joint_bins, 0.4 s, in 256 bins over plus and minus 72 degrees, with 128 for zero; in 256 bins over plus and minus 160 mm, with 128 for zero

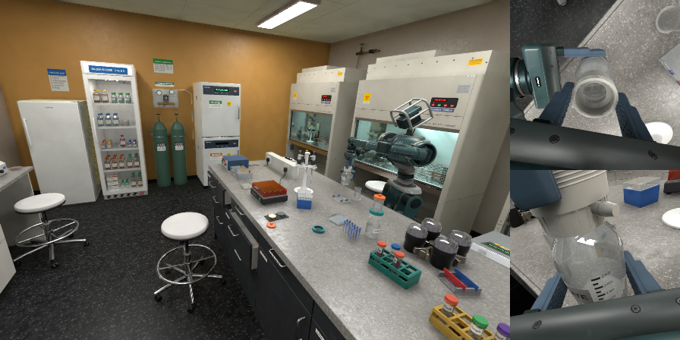R joints 50 46 -84 108 -103 1 -21, 452 -4 996, 41 88 -25, 91 -43 0, 69. L joints 99 13 -95 90 -83 87 -141, 448 -8 1097, 2 0 -100, 60 80 1, 57. Torso joints 497. Base. Camera 1199 1814 1616, 0 -95 -30, -100 -1 4

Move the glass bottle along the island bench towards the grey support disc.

128 128 128 128 129 128 127 136 128 128 128 128 128 128 122 113 128 128 128 128
